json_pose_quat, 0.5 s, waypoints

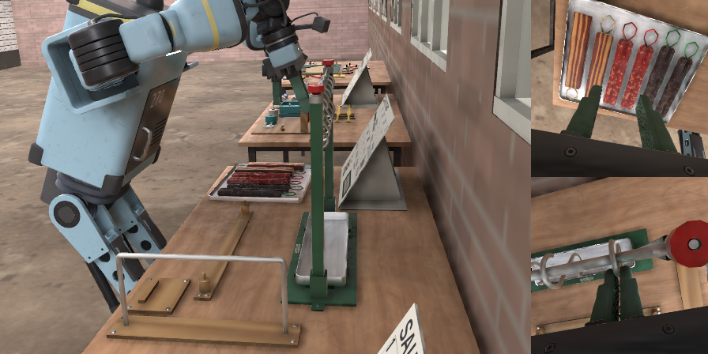R 523 -384 381, 34 1 -94, 1 -100 -1, 4. L 368 354 273, 0 1 -100, 0 -100 -1, 40. Base. Camera 617 -1490 576, -15 95 -29, 99 15 -4
{"right": {"position": [0.523, -0.384, 0.381], "rotation": [0.005, -0.985, -0.005, -0.175], "gripper": 0.004}, "left": {"position": [0.368, 0.354, 0.273], "rotation": [0.006, -1.000, 0.002, 0.001], "gripper": 0.040}, "base": [0.000, 0.000, 0.000]}

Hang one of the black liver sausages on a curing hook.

{"right": {"position": [0.514, -0.383, 0.385], "rotation": [0.006, -0.985, -0.004, -0.173], "gripper": 0.020}}
